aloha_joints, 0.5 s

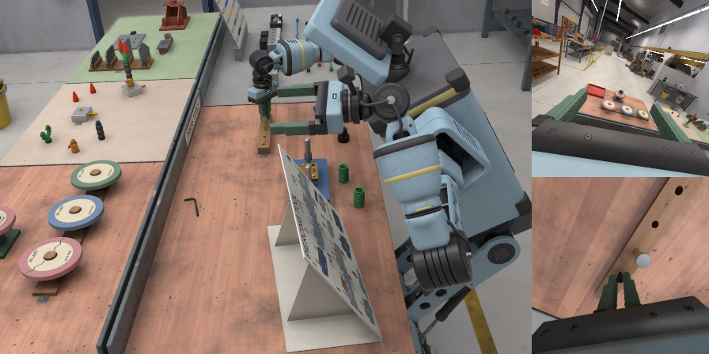R joints 109 70 -79 92 -93 91 -113, 509 -466 54, 0 0 -100, 71 71 0, 12. L joints 74 81 22 128 77 -75 -137, 412 410 512, 99 -11 -7, -10 -98 16, 110. Torso joints 371. Base. Camera 363 1425 1013, 7 -84 -54, -100 -4 -7
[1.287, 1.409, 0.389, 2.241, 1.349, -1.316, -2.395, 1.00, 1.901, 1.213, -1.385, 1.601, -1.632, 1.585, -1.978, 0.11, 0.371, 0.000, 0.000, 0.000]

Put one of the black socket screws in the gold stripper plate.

[1.281, 1.396, 0.395, 2.245, 1.343, -1.325, -2.399, 1.00, 2.005, 1.208, -1.374, 1.611, -1.590, 1.694, -2.042, 0.00, 0.373, 0.000, 0.000, 0.000]
